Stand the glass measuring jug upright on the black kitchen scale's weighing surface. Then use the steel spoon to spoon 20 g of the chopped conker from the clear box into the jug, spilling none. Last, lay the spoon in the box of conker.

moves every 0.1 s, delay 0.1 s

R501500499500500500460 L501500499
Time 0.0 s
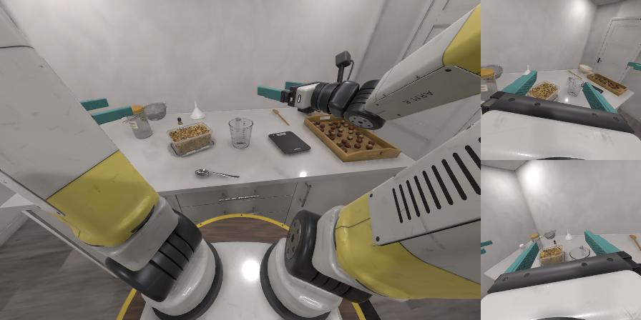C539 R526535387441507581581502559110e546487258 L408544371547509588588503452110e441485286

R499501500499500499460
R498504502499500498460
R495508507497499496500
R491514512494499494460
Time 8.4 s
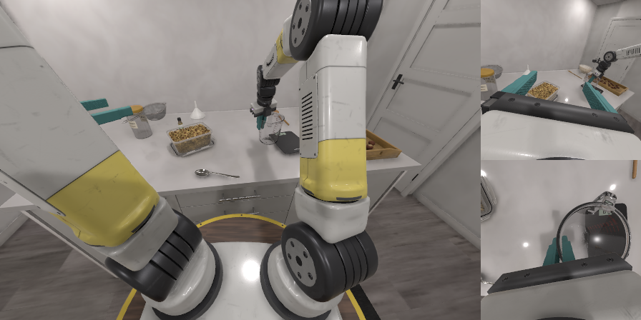C539 R528597440500595532591487539009e536499336 L408544371547509588588503452110e441485285

R544497514501512498500
R544499513501511498500
R540501511501509499500
R536502509501508499500
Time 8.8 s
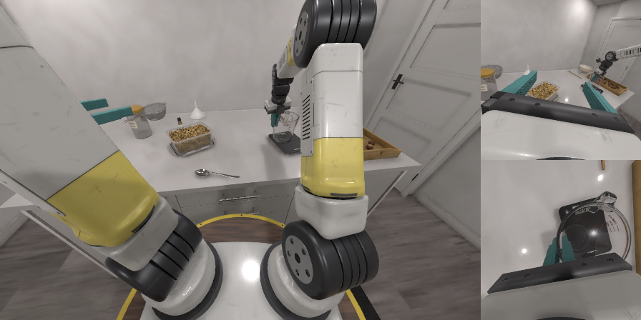C539 R547597446506595531596486523009e539502341 L408544371547509588588503452110e441485285

R529502507501506499500
R521503505501503498500
R514503502501502498500
R507500501
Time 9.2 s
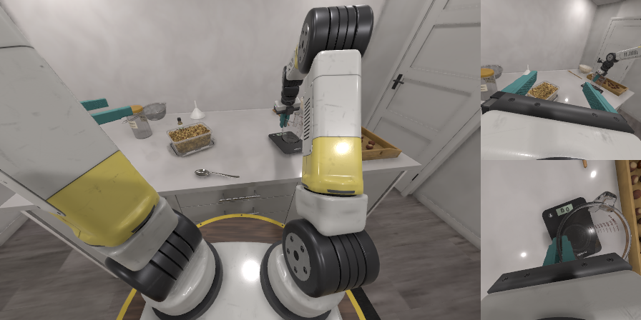C539 R558600449508595531598486516009e542505345 L408544371547509588588503452110e441485285

R504499499
hold
hold
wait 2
R500500499
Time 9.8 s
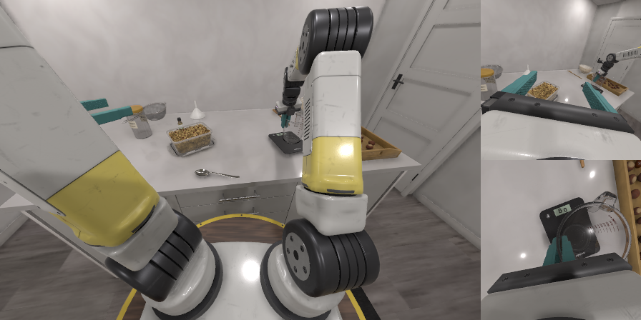C539 R559600450509594532598486515009e543506346 L408544371547509588588503452110e441485285

R500502499500500499500
R500505499
R501506499e494505506
R501505498e492504505
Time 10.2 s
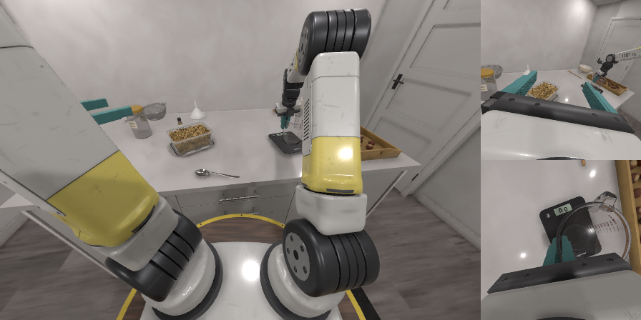C539 R559602450508595531598486515009e543506346 L408544371547509588588503452110e441485285

R501503499500500500528e493503504
hold
R500501499
hold
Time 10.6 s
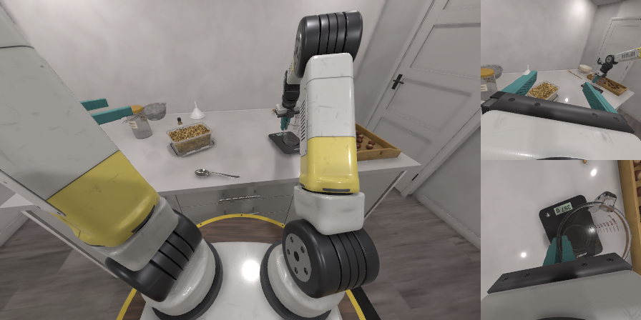C539 R559604450508595531598487515019e541507348 L408544371547509588588503452110e441485285

hold
hold
hold
hold
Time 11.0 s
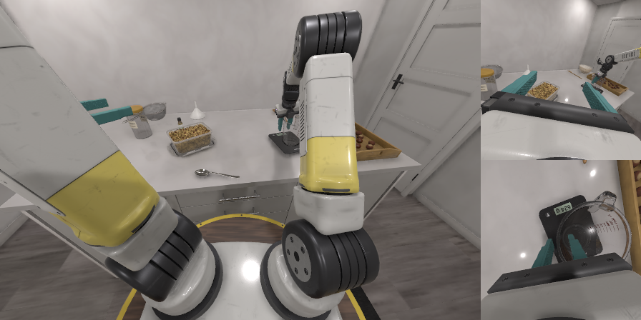C539 R559604450508595531598486515037e540507348 L408544371547509588588503452110e441485285

hold
hold
hold
hold
R499495497
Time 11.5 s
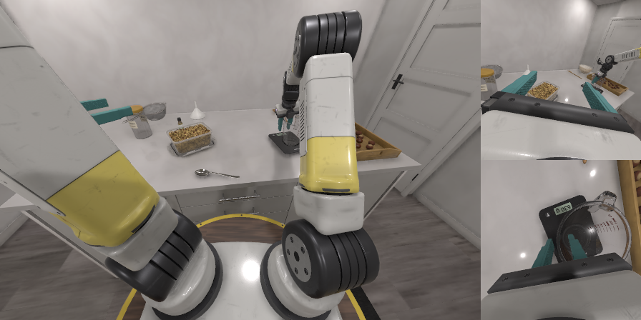C539 R559604450508595531598486515037e540507347 L408544371547509588588503452110e441485285

R499489495
R499479492
R498471489
R495465487500499500500
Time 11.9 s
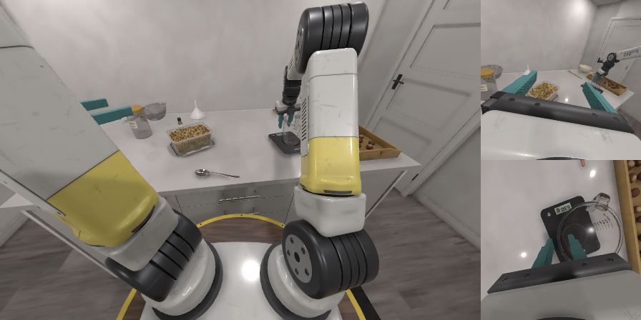C539 R558597448508595531598486515037e540505345 L408544371547509588588503452110e441485285

R491463485500497500500
R483469486501494501500
R476477487501492501500
R472487490501491501500
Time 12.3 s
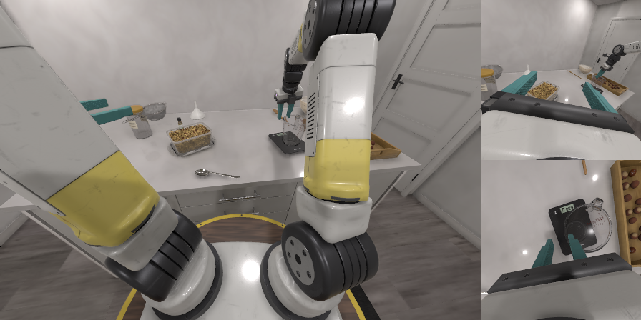C539 R552583442506594533597487521037e540498336 L408544371547509588588503452110e441485285

R472494492501491501500
R479498494501492501500
R487499496501495501500
R494500498500498501500
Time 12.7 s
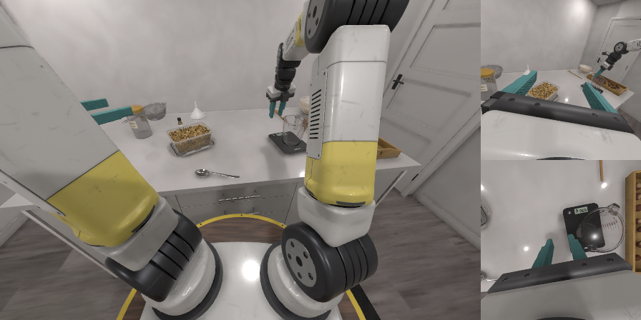C539 R542580439500594535594488533037e540495330 L408544371547509588588503452110e441485285

hold
R501500499
hold
R500500498
R497502496500498500500
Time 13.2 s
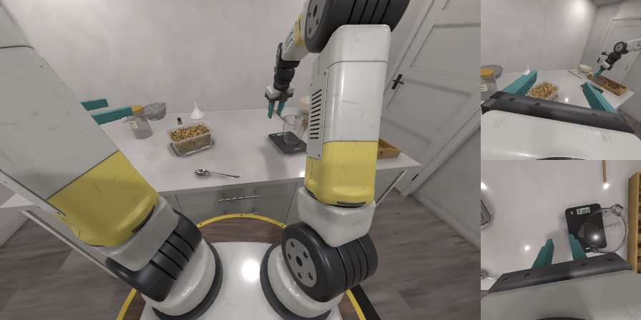C539 R541581439500594534593488534037e540495330 L408544371547509588588503452110e441485285

R492505492501495501500
R484510486501492502500
R477514480501489502500
R470517474501485503500
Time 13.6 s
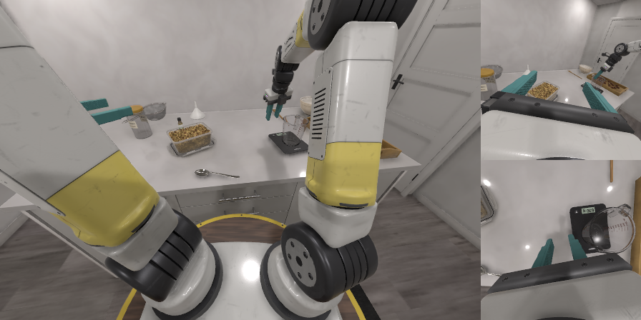C539 R537583436496594535591489540037e540494328 L408544371547509588588503452110e441485285

R464521470501482504500
R463522468501482504500
R463522468501482504500
R462522467501481504500
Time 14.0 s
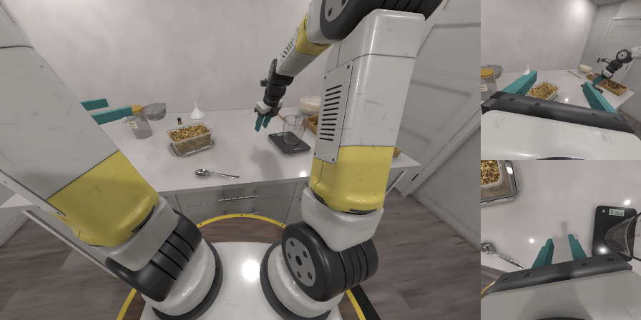C539 R522592424483593534579492561037e543491322 L408544371547509588588503452110e441485285

R462522467501481504500
R463523467501481504500
R463523467500481504500
R462522466499481504500
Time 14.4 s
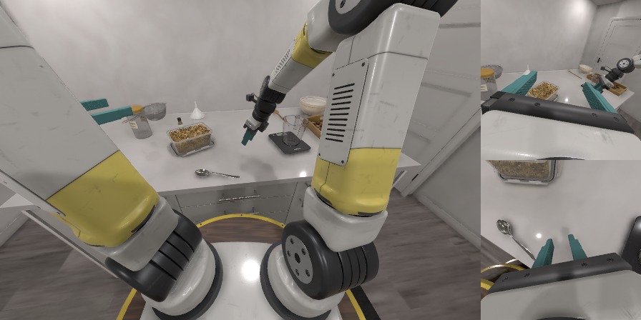C539 R505602410469591529559494581037e545491320 L408544371547509588588503452110e441485286

R462522466499481504500
R463522466499482504500
R465522467499482504500
R469519471499484504500
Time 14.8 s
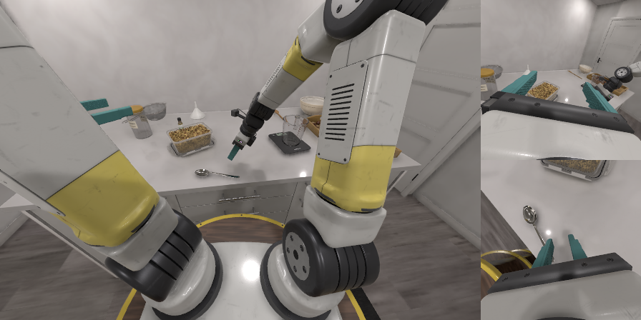C539 R488612396458589517534498594037e545493325 L408544371547509588588503452110e441485285

R475515476499487504500e505510519
R482510483500490503500
R490506489500494502500
R496503494
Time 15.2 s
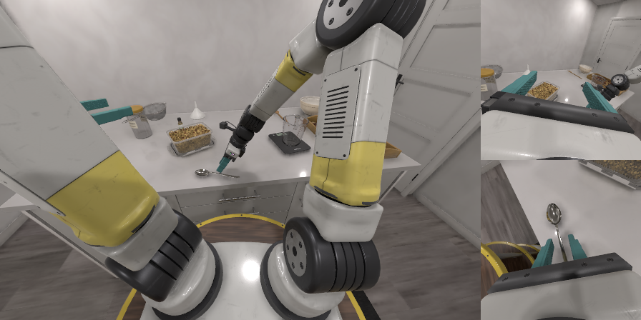C539 R477619386451587507514500599037e546496332 L408544371547509588588503452110e441485285

hold
R501500499500500500500
hold
hold
R501502500
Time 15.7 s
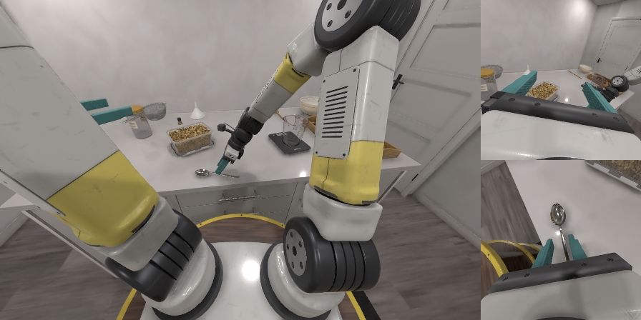C539 R475620384450587506512500599037e546497333 L408544371547509588588503452110e441485285

R501506501
R501511501
R501514501
R501514500
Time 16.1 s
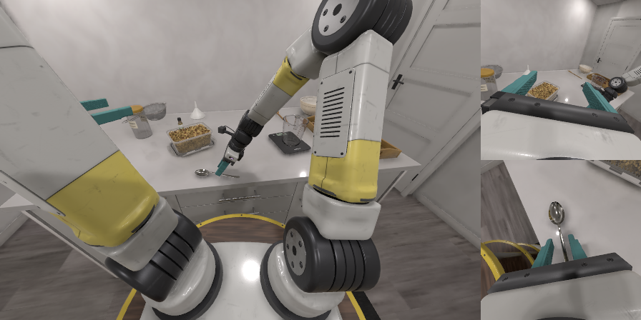C539 R475623385450587506512500599037e547498335 L408544371547509588588503452110e441485285

R501512499
R500508499
R500504499
R501502499
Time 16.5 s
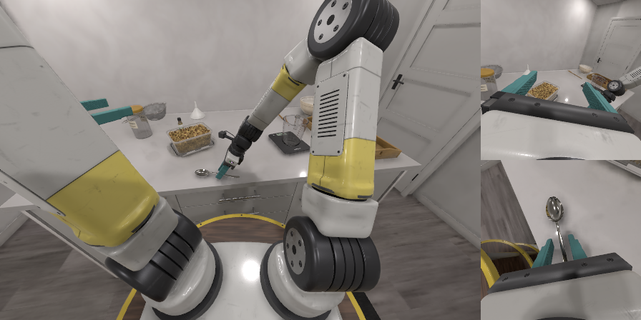C539 R475628385450587506512500599037e547501339 L408544371547509588588503452110e441485285

hold
hold
R500500499500499500464
hold
hold
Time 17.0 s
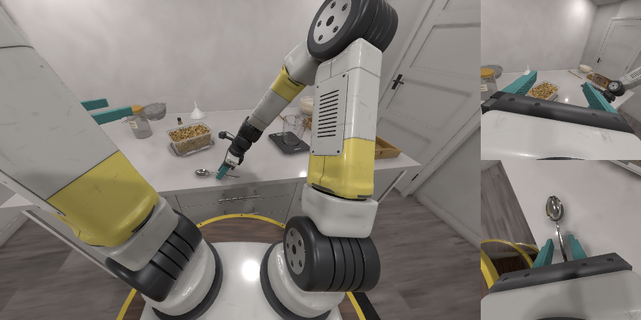C539 R475628385450587505511500599037e547501340 L408544371547509588588503452110e441485285

hold
hold
hold
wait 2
R501497499
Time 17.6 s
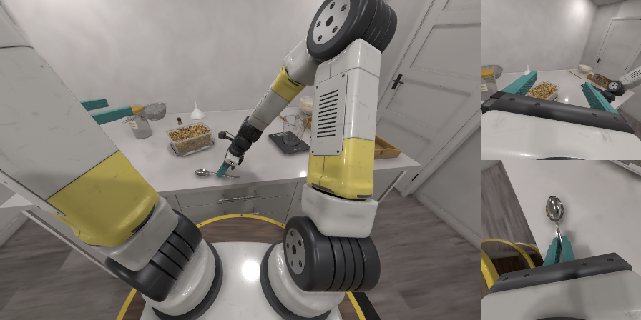C539 R475628385450587505511500599008e547502340 L408544371547509588588503452110e441485285

R501494500
R501489501501500499500
R501483504501500498500
R500477510501500496500
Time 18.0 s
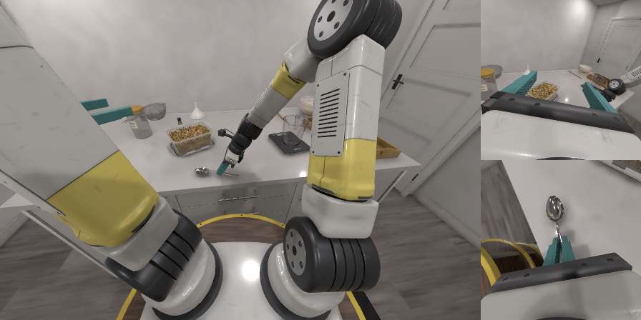C539 R475625386451587506511499599008e546500338 L408544371547509588588503452110e441485285

R500472515501499495500
R500468523502499492500
R500467528503499490500
R499466532504499489500
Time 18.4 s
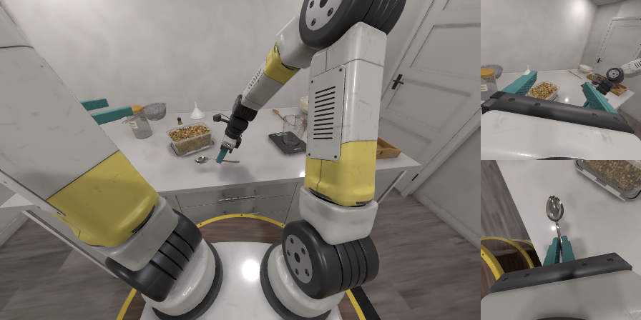C539 R475612394460591507509496599008e539495331 L408544371547509588588503452110e441485285

R500465534504498488500
R500465535503498487500
R500466536504498487500
R500470537504498487500
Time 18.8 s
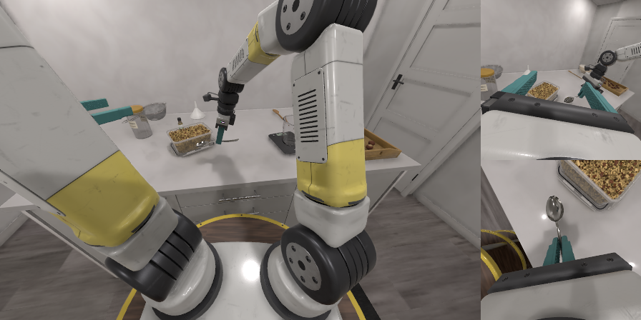C539 R475597410477597511505490599008e530496330 L408544371547509588588503453110e442485285

R500473539504498487500
R499478542505498486500
R500482544505498485500
R500487544505498485500
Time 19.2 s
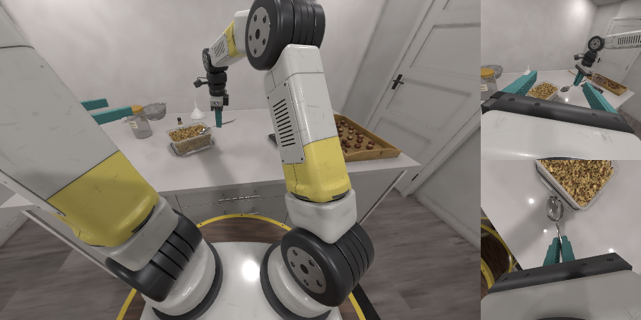C539 R475586428498599516499484599008e518503338 L408544371547509588588503453110e442485285

R499490542505498486500
R500492537505498488500
R500494529504498490500
R500496519503499493500
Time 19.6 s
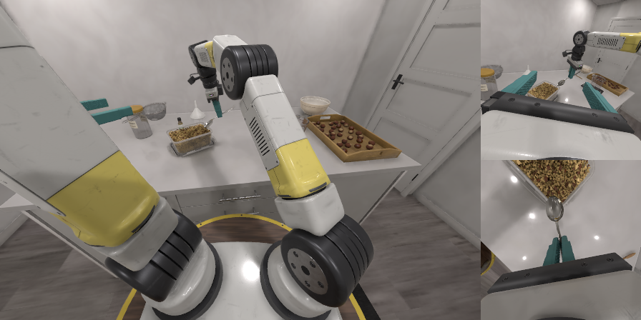C539 R474582445517596522493479598008e504519350 L408544371547509588588503453110e442485285

R500498510
R501498504501500499500
hold
hold
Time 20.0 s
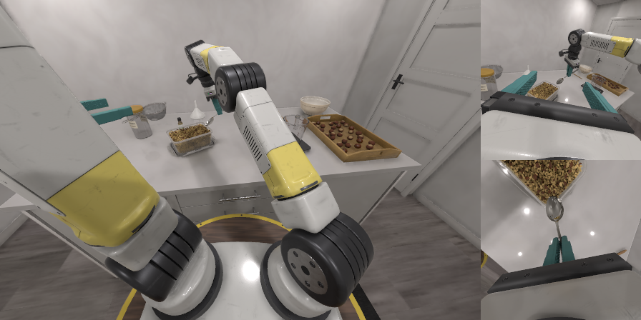C539 R474582450522595524491478597008e500528356 L408544371547509588588503452110e442485285

R500502499
R498506498
R494511498500500499500
R491515497
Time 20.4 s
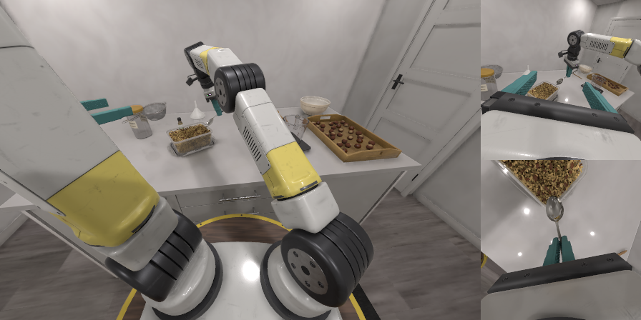C539 R473583450522595524491478597008e499528356 L408544371547509588588503452110e442485285

R488518497
R487517498501500501500
R486517498500499503500
R486515498499499504500
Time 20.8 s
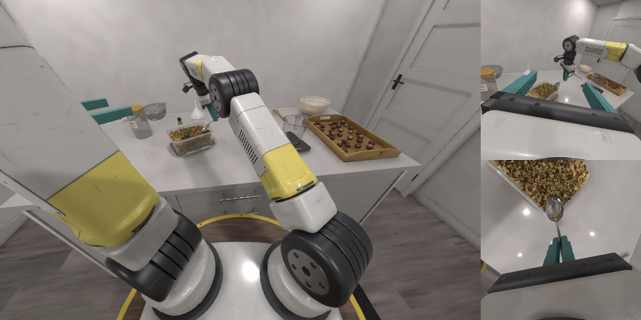C539 R467591449522594524491478597008e496532356 L408544371547509588588503452110e442485285

R486514498499499505500
R485514499498499507500
R486515500497498509500
R487515500497498510500
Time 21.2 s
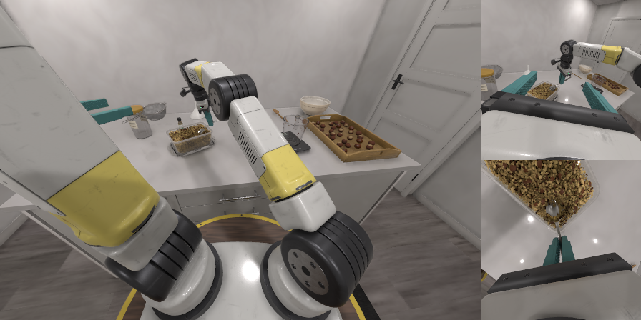C539 R460598449514597522491479597008e495534357 L408544371547509588588503452110e442485285

R486513499497498510500
R485511500497498510500
R485509500497498511500
R486507499497498511500
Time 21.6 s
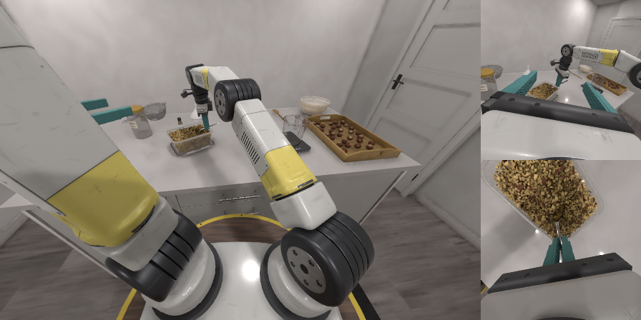C539 R454603450498598517491483598008e498537360 L408544371547509588588503452110e442485285

R489503499497498512500
R492500500496498514500
R498496501495498516500
R500494501495498517500
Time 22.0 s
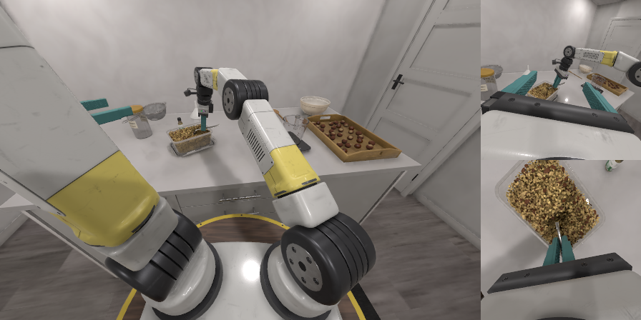C539 R449605450479597511491487599008e503538363 L408544371547509588588503452110e442485285

R501492501494498517500
R501491501494498517500
R500493500494498516500
R499494499495499514500
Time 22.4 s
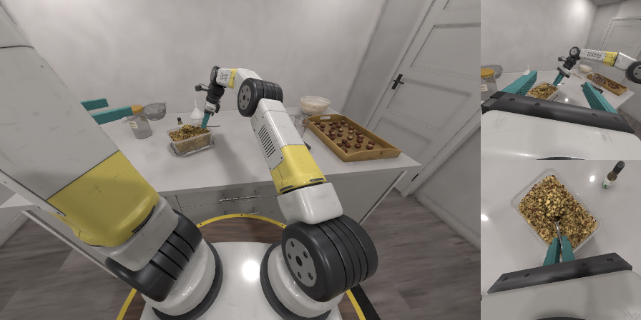C539 R449601451455589502491493599008e514539368 L408544371547509588588503452110e442485285

R499496499497499509500
R500497499498500506500
R500498499499500503500
hold
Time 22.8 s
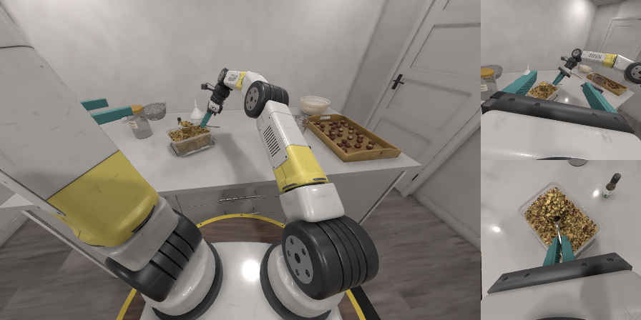C539 R448600452444583498491497600008e519542371 L408544371547509588588503452110e442485285

R501500498
hold
hold
hold
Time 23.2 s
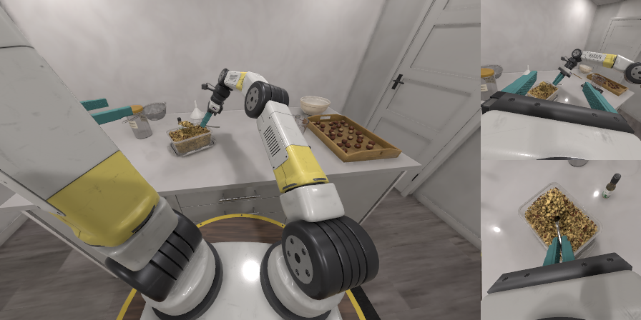C539 R448600451444583498491497600008e519542371 L408544371547509588588503452110e442485285

hold
R505498498
R510497497500501500500
R519494497500502501500
R527492497500503500500e523484496
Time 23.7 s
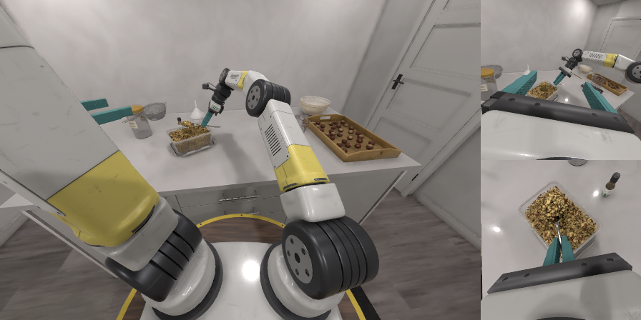C539 R450600451444583498491497600008e521540370 L408544371547509588588503452110e442485285

R536490497500504500500
R543488495500504500500
R548487495499504500500
R549486495499505500500
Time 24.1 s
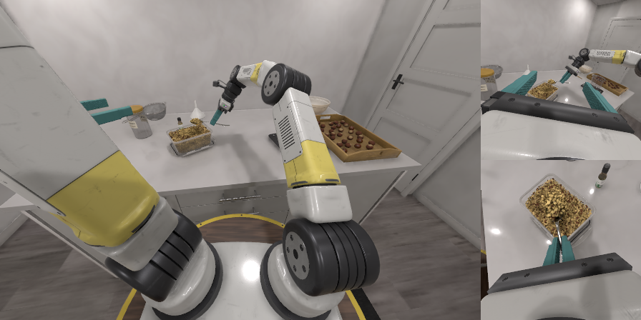C539 R464596450444583501497496600008e533530367 L408544371547509588588503452110e442485285

R550487495499505500500
R551486495500505500500
R550487495500505500500
R550487495499505500500
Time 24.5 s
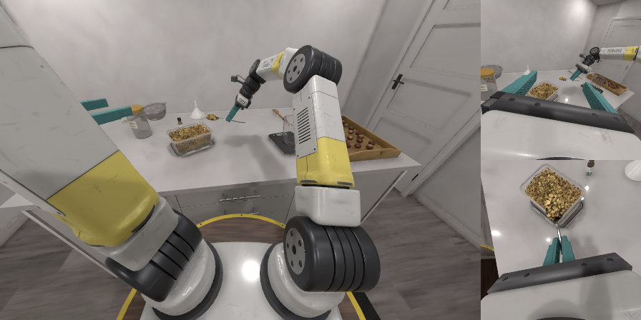C539 R486590449444583505505497600008e545521360 L408544371547509588588503452110e441485285

R550487495499504500500
R550487495500505500500
R550488495500505500500
R550489495499505500500
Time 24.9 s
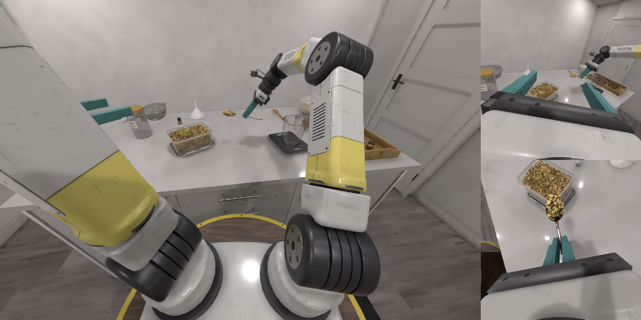C539 R508585447445583509512498599008e555515354 L408544371547509588588503452110e441485285

R551492495499505500500
R552495495500505500500
R552498495500505500500
R553498495499506500500
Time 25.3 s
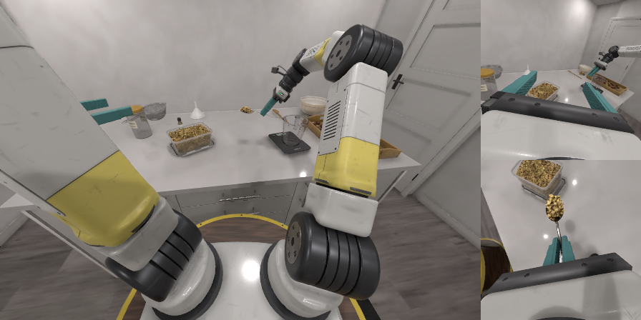C539 R530581445446583512520498598008e564513349 L408544371547509588588503452110e441485285

R553499495499506499500
R553500495500505499500
R553501495500505500500
R553501495499506500500e522511499
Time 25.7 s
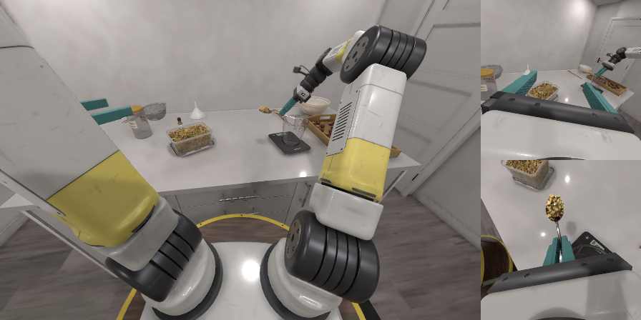C539 R553581444448584516528499596008e571514346 L408544371547509588588503452110e441485285

R552500495499506500500
R552499495500505500500
R548500496500504498500
R542500497500503496500
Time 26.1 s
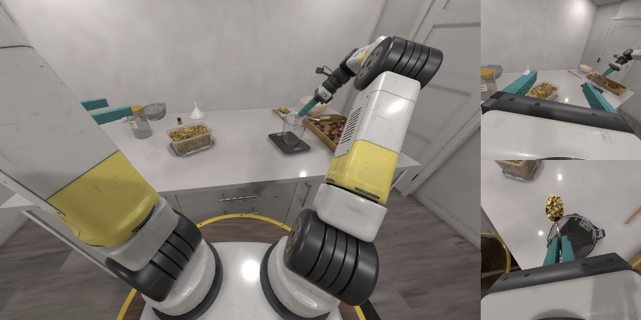C539 R576581442449584520536500593008e581518346 L408544371547509588588503452110e441485285

R533499499500500494500
R524498501500497491500
R514498503500495488500
R506497504501493486500
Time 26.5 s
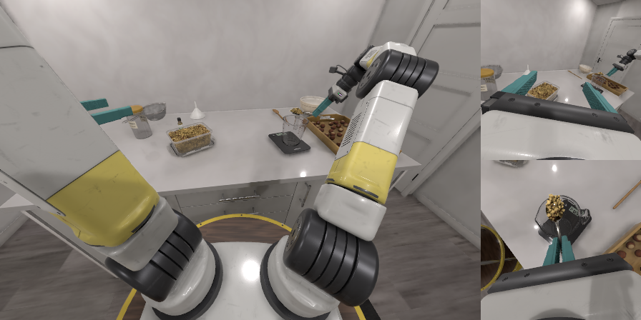C539 R592581442457588520536497593008e583523348 L408544371547509588588503452110e441485285

R501497504501491484500
R499497505500491483500
R497496506500491484500
R497496505500491484500
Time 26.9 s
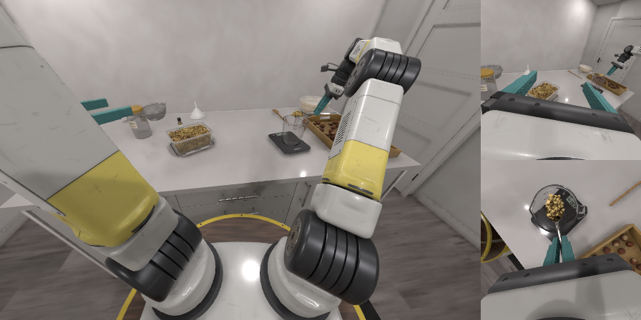C539 R593580444476596516522489597008e577522352 L408544371547509588588503452110e441485285

R496496505501490483500
R495496505501490483500
R494495505500491484500
R493495504500491484500
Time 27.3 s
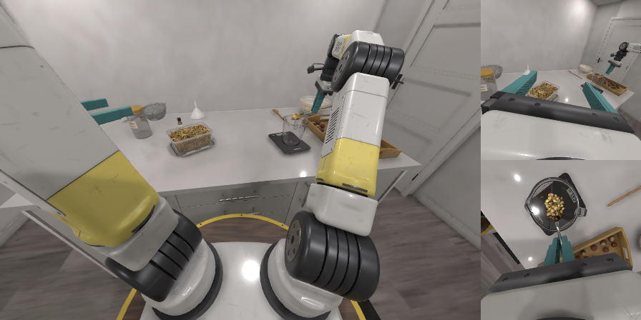C539 R592578447499599515505485599008e568518353 L408544371547509588588503452110e441485285

R492495504500491483500
R492495504500491483500
R492496504501491484500
R490497504501490484500
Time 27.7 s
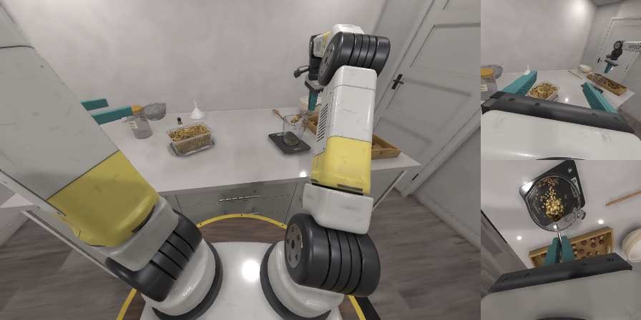C539 R588576450522596516487487598008e558514352 L408544371547509588588503452110e441485285

R489497503500490483500
R489497503500491483500
R489498503500491485500
R489499502500492486500
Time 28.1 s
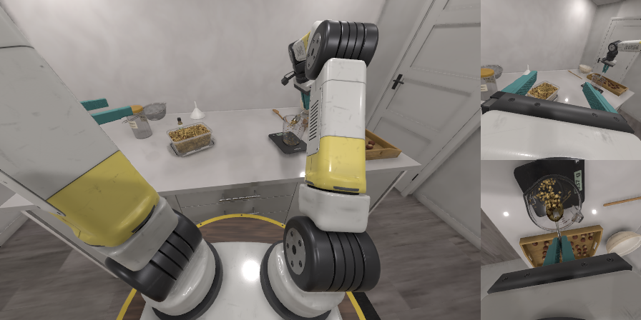C539 R584575452542588521470492595008e548509349 L408544371547509588588503452110e441485285

R491499501500493487500
R493499500500494490500
R496500500500496494500
R497500500501498496500
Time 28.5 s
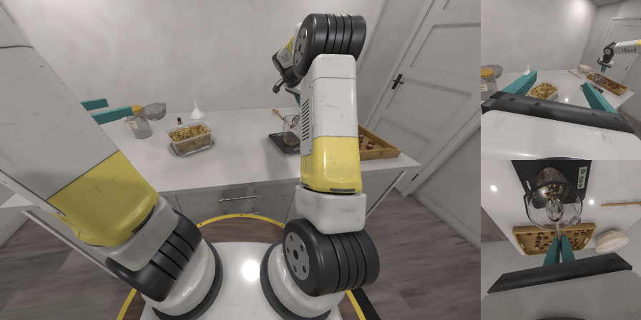C539 R580575453556579526459499591008e541507348 L408544371547509588588503452110e441485285

hold
hold
hold
hold
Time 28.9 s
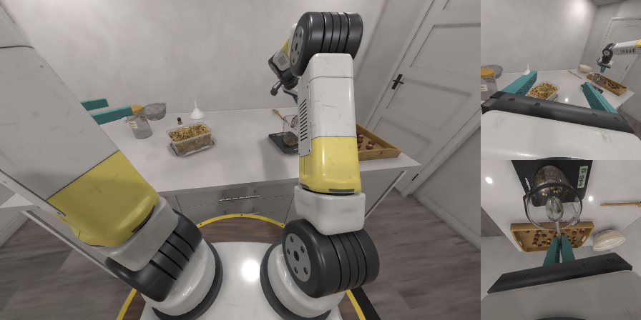C539 R579575453558576528457500590008e540507347 L408544371547509588588503452110e441485285

hold
hold
R502494498500501501500
R504487497500502503500
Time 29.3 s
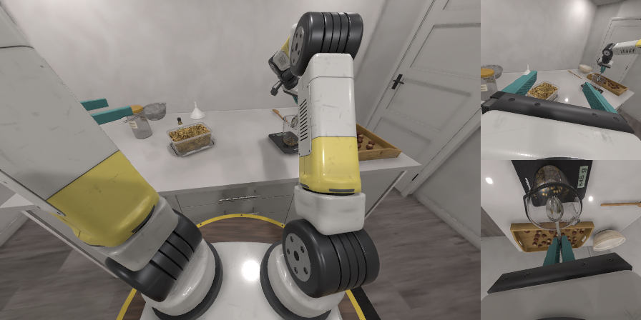C539 R579575453558577528457500590008e540507347 L408544371547509588588503452110e441485285

R506478497500504507500
R506471496501506509500
R500469495501507510500
R490472494501506509500
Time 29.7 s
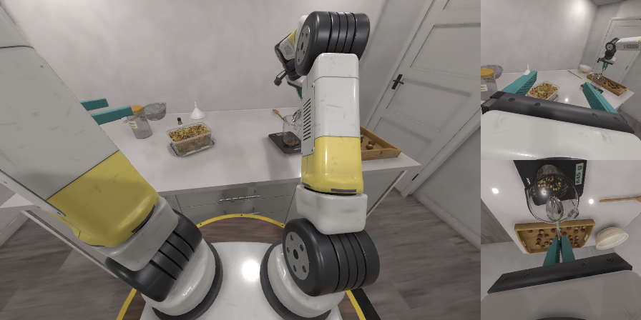C539 R581566452553581525463496593008e543507347 L408544371547509588588503452110e441485285

R475483493500505507500
R463493493500504506500
R455500494500504505500
R452505493500503504500e487501501
